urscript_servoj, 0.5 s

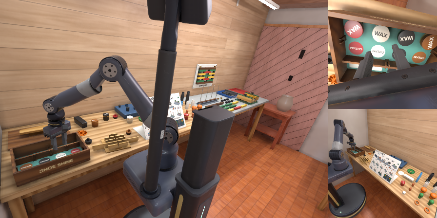R joints -49 48 73 0 58 19, 402 400 123, 1 1 -100, -51 86 0, 42. Torso joints 505. Base. Camera -441 472 688, 69 -61 -39, -61 -78 12
servoj([-0.8625, 0.8428, 1.2733, 0.0000, 1.0162, 0.3274])
rq_move(157)
set_torso([0.505])
set_base([0.000, 0.000, 0.0000])

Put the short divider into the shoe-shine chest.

servoj([-0.6435, 0.7245, 1.4975, 0.0004, 0.9138, -0.1999])
rq_move(203)
set_base([0.000, 0.000, 0.0001])
